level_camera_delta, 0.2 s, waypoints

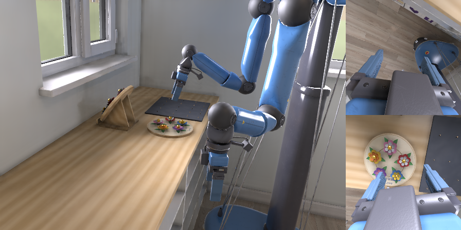R 37 447 1499, -26 97 0, -3 -1 100, 94. L 150 510 795, 0 100 0, 0 0 100, 94. Base. Camera 603, 2 35 94, 100 -6 0

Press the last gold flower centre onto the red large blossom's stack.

done
